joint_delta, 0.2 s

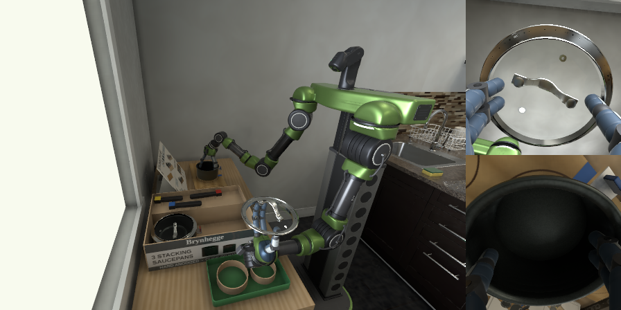R joints 39 21 100 8 -80 -170, 549 -533 91, 16 17 -97, -74 67 0, 106, tips 0 -63 151, 12 60 151, -12 60 150. L joints 8 7 92 -139 -79 90, 503 347 366, 0 0 100, 0 100 0, 92, tips 0 57 148, 12 -52 147, -12 -52 147. Torso joints 557. Base. Camera 730 784 768, -24 -88 -40, -97 25 3

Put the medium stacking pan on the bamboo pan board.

R500495497500507499520t500471486i500520493m500521493 L500500501500501500534t500528490i500477495m500477495 B500500500
